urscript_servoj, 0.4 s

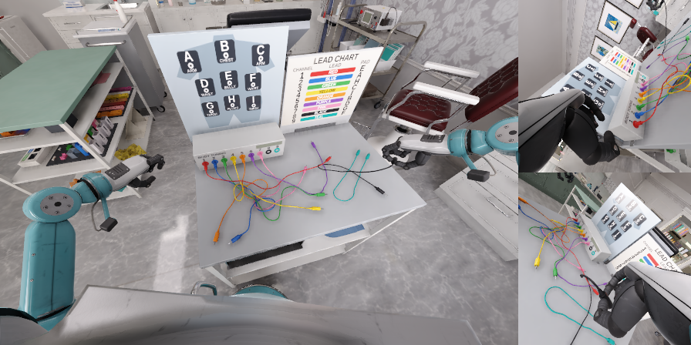R joints 40 65 -30 89 97 -61 -46, 513 -378 193, 14 6 -99, 62 77 14, 1, tips 17 36 105, 19 58 107, 6 45 62. L joints -9 21 29 128 63 -61 -46, 429 338 182, 55 -6 -83, -71 50 -50, 13, tips 18 -27 107, 17 -67 108, 7 -43 74. Torso joints 349. Base. Head 4 52. Camera 129 6 598, 61 5 -79, 8 -100 0
servoj([0.7064, 1.1405, -0.5240, 1.5571, 1.7011, -1.0563, -0.8104]) # right
rq_move(253) # right
set_thumb([0.017, 0.036, 0.105]) # right
set_index([0.019, 0.058, 0.107]) # right
set_middle([0.006, 0.045, 0.062]) # right
servoj([-0.1551, 0.3582, 0.5075, 2.2325, 1.1071, -1.0593, -0.7945]) # left
rq_move(222) # left
set_thumb([0.018, -0.027, 0.107]) # left
set_index([0.017, -0.067, 0.108]) # left
set_middle([0.007, -0.043, 0.074]) # left
set_torso([0.349])
set_base([0.000, 0.000, 0.0000])
set_head([0.0758, 0.9079])

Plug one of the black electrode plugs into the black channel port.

servoj([0.1813, 1.1684, -0.2656, 1.6708, 2.0668, -0.7648, -1.5362]) # right
rq_move(255) # right
set_thumb([0.020, 0.052, 0.096]) # right
set_index([0.022, 0.041, 0.095]) # right
set_middle([0.006, 0.045, 0.063]) # right
servoj([-0.1547, 0.3582, 0.5068, 2.2316, 1.1055, -1.0589, -0.7944]) # left
set_head([0.0779, 0.9078])
